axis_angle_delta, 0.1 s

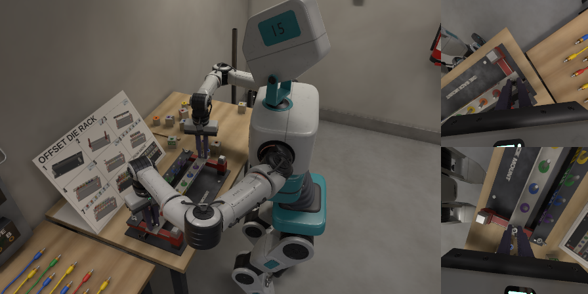R 356 -49 82, 0 1 -100, 100 9 0, 14. L 425 335 82, 0 0 -100, 59 81 0, 15. Base. Camera 28 982 1004, 18 -75 -63, -97 -23 -1

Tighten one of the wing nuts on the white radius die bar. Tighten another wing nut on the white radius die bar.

right position: -0.1 -0.1 0.0; rotation: 0.00 0.00 -1.00 28.5; gripper: 0.0
left position: 0.0 0.0 0.0; rotation: 0.00 0.00 -1.00 28.4; gripper: 0.0
base: 0.0 0.0 0.0
